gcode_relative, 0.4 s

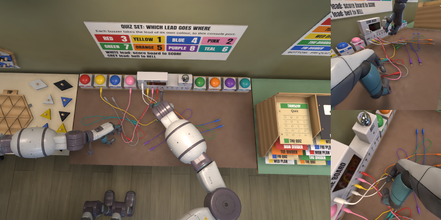R 738 -351 110, 24 62 -74, 4 -77 -63, 10, tips 24 37 133, 26 80 136, 9 55 93. L 560 -126 53, -22 -37 -90, -84 54 -1, 11, tips 24 -36 133, 26 -80 136, 8 -55 92. Base. Camera 469 -406 1236, 22 0 -98, 3 -100 1

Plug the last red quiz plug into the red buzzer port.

T1 G91 G1 X0.0 Y0.0 Z0.0 A0.0 B0.0 C0.0 S10.2
T2 G91 G1 X12.9 Y8.8 Z-8.0 A1.9 B3.5 C0.0 S10.9
